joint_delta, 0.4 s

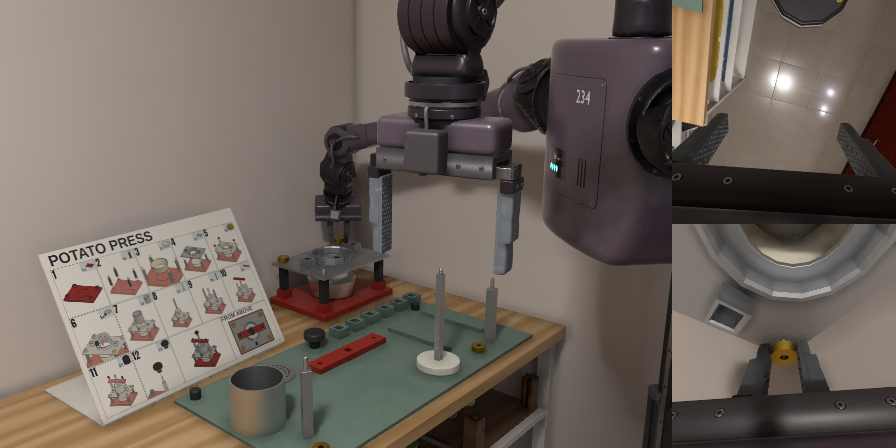R joints 49 73 -58 37 -61 -22 144, 367 -800 123, -5 -44 -90, 100 -10 0, 25. L joints 167 51 -144 123 -81 41 -165, 378 278 423, 0 0 -100, -78 62 0, 110. Torso joints 865. Base. Camera 530 888 615, -9 -96 -26, -100 10 -1

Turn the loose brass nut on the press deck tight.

R401598484639600623394512 L503502500503498501500500 B500500500
